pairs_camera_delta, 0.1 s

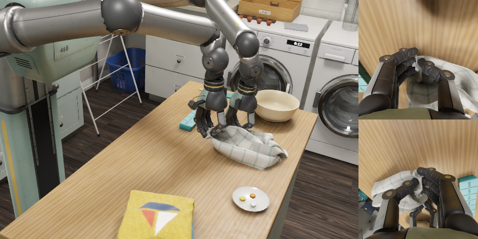R 100 37 1216, -1 89 46, -71 -33 62, 1, tips 0 -7 142, 23 7 145, 0 12 147, -23 8 145. L 206 32 1354, -9 85 52, 79 38 -49, 2, tips 0 8 143, 23 -8 145, 0 -12 146, -23 -8 145. Base. Camera 708, 6 -86 -50

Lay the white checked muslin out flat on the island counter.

R: position x=+1 y=+0 z=-1 rotation rx=-0.3 ry=-0.3 rz=-0.5 grip=-1 thumb thumb_x=+0 thumb_y=+4 thumb_z=-2 index index_x=+0 index_y=-1 index_z=+0 middle middle_x=+0 middle_y=-6 middle_z=-2 ring ring_x=+0 ring_y=-1 ring_z=-1 | L: position x=+0 y=-4 z=-2 rotation rx=-0.3 ry=+0.0 rz=-1.1 grip=-2 thumb thumb_x=+0 thumb_y=-5 thumb_z=-2 index index_x=+0 index_y=+0 index_z=+0 middle middle_x=+0 middle_y=+6 middle_z=-2 ring ring_x=+0 ring_y=+1 ring_z=+0 | base forward=+0 left=+0 turn_left=+0.0
